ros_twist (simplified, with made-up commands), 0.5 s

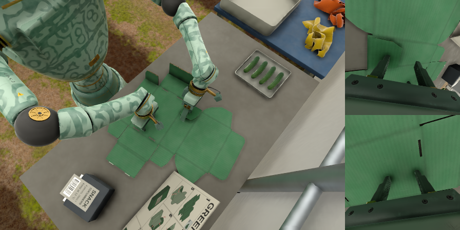R 475 -80 15, 0 0 -100, 0 -100 0, 59. L 595 33 38, 1 -50 -87, 1 -87 50, 60. Base. Camera 709 -260 813, -19 31 -93, 84 54 1

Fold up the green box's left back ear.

right_twist: {linear: {x: 0.000, y: 0.000, z: 0.000}, angular: {x: 0.00, y: 0.00, z: 0.00}}
right_gripper: {position: 0.060}
left_twist: {linear: {x: 0.000, y: 0.095, z: 0.080}, angular: {x: 0.36, y: 0.00, z: 0.01}}
left_gripper: {position: 0.060}
cmd_vel: {linear: {x: 0.000, y: 0.000}, angular: {z: 0.000}}
